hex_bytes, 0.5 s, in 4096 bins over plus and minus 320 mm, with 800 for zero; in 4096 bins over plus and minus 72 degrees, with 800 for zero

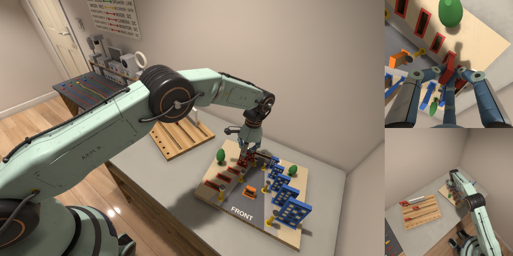R 209 579 478, -2 100 -7, 50 7 86, 9, tips 0 -17 147, 7 8 143, -7 7 143. Base. Camera 683, -2 67 74, 100 3 0

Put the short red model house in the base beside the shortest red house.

803805843800800800FFF800800800800800800800800800800800800
